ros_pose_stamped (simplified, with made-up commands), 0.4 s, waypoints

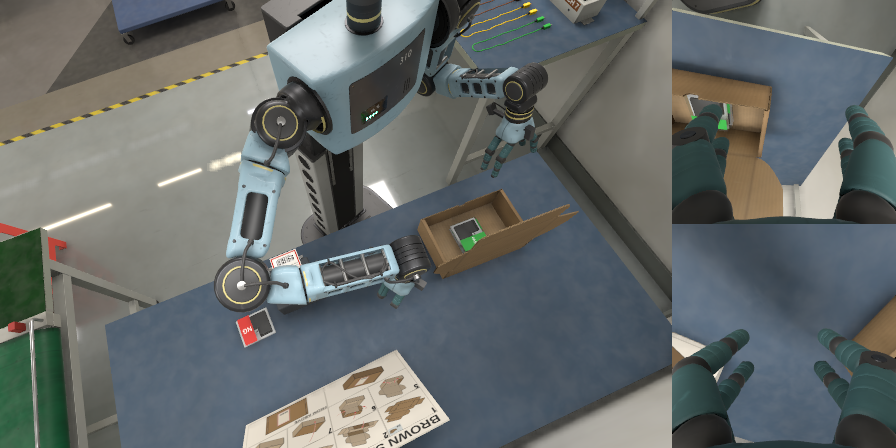R 378 -196 927, 0 1 -100, -21 98 1, 63, tips 19 -40 131, 19 39 131, -19 40 131, -19 -40 131. L 341 255 967, 27 -4 -96, 18 98 1, 112, tips 19 66 132, 19 -66 131, -19 -66 131, -19 66 131. Base. Camera 473 -409 1811, -33 22 -92, 67 74 -7
right_pose: {position: {x: 0.3777, y: -0.1958, z: 0.9272}, orientation: {x: 0.103, y: -0.995, z: -0.003, w: 0.000}}
right_gripper: {position: 0.0635}
right_thumb: {thumb_x: 0.0186, thumb_y: -0.0402, thumb_z: 0.1310}
right_index: {index_x: 0.0186, index_y: 0.0395, index_z: 0.1310}
right_middle: {middle_x: -0.0186, middle_y: 0.0395, middle_z: 0.1314}
right_ring: {ring_x: -0.0186, ring_y: -0.0399, ring_z: 0.1314}
left_pose: {position: {x: 0.3413, y: 0.2546, z: 0.9667}, orientation: {x: 0.089, y: 0.987, z: -0.006, w: 0.136}}
left_gripper: {position: 0.1117}
left_thumb: {thumb_x: 0.0185, thumb_y: 0.0663, thumb_z: 0.1316}
left_index: {index_x: 0.0186, index_y: -0.0663, index_z: 0.1310}
left_middle: {middle_x: -0.0186, middle_y: -0.0661, middle_z: 0.1308}
left_ring: {ring_x: -0.0186, ring_y: 0.0664, ring_z: 0.1310}
base: {forward: 0.0000, left: 0.0000, turn_left: 0.000}

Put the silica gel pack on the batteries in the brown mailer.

right_pose: {position: {x: 0.4164, y: -0.2501, z: 0.9313}, orientation: {x: 0.166, y: -0.986, z: -0.001, w: -0.001}}
right_gripper: {position: 0.0640}
right_thumb: {thumb_x: 0.0186, thumb_y: -0.0399, thumb_z: 0.1311}
right_index: {index_x: 0.0186, index_y: 0.0399, index_z: 0.1309}
right_middle: {middle_x: -0.0186, middle_y: 0.0399, middle_z: 0.1315}
right_ring: {ring_x: -0.0186, ring_y: -0.0405, ring_z: 0.1310}
left_pose: {position: {x: 0.3412, y: 0.2547, z: 0.9667}, orientation: {x: 0.089, y: 0.987, z: -0.006, w: 0.135}}
left_index: {index_x: 0.0186, index_y: -0.0662, index_z: 0.1311}
left_middle: {middle_x: -0.0186, middle_y: -0.0657, middle_z: 0.1307}
left_ring: {ring_x: -0.0186, ring_y: 0.0663, ring_z: 0.1311}
base: {forward: 0.0000, left: -0.0001, turn_left: 0.000}
